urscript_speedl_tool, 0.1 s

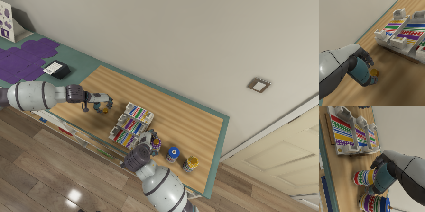R 59 841 308, 54 84 9, -16 0 99, 70, tips 21 12 153, 30 103 155, 5 103 155. L -277 891 567, 0 100 0, -74 0 -67, 43, tips 21 -26 153, 30 -90 155, 6 -89 155. Base. Camera 944, 9 82 57, 99 -10 0

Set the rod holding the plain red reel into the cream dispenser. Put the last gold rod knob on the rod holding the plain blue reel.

speedl(in_tool([0.014, -0.001, 0.023, 0.00, 0.00, 0.00]), a=5) # right
rq_move(141) # right
set_thumb([0.000, 0.027, 0.000]) # right
set_index([0.000, 0.000, 0.000]) # right
set_middle([0.000, 0.000, 0.000]) # right
speedl(in_tool([0.002, 0.001, 0.050, 0.00, 0.00, 0.00]), a=5) # left
rq_move(196) # left
set_thumb([0.000, 0.000, 0.000]) # left
set_index([0.000, 0.000, 0.000]) # left
set_middle([0.000, 0.000, 0.000]) # left
set_base([0.000, 0.000, 0.00])
